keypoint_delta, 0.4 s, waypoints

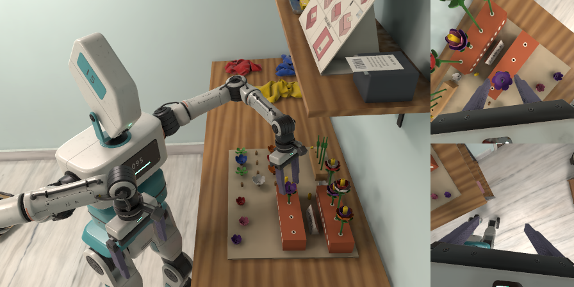R -250 824 608, 0 100 0, -59 0 -81, 128. L 199 1004 1014, 10 99 -10, -74 0 -68, 68. Base. Camera 1164, -5 61 79, 100 8 0

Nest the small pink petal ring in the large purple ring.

L493468498 B500500500
